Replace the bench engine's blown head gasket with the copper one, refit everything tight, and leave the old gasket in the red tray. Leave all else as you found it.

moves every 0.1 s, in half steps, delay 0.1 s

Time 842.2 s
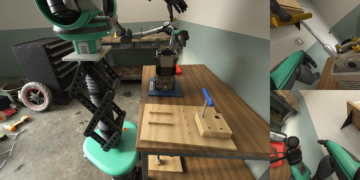C531 R572511489537593504560473575096t506475616i524628612m504635617r485630611l467615594e512480386 L577551465526580446470560574006t515468624i515438625m506456574r490460566l478461560e481541533

R522500410t500497498
R484498409t505495499e492498406
R447500426t506496499
R424498455t501497499
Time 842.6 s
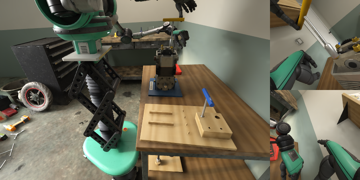C531 R575511472537593505560472575096t505473615i524628612m504635617r485630611l467615594e511481369 L577551465526580446470560574006t515468624i515438625m506456574r490460566l478461560e481541533

R409500494t495498497
R412500530
R433502564t496498497
R464500586t503498499e513488573
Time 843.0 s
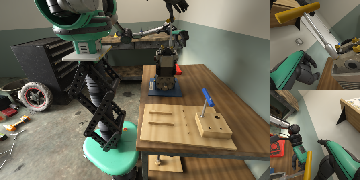C531 R560511470538593505560472575096t502471613i524628612m504635617r485630611l467615594e510481365 L577551465526580446470560574006t515468624i515438625m506456574r490460566l478461560e481541532

R504500590t506498501e512486587
R537500581t506499501
R569502554t500501500
R584496523t494501498
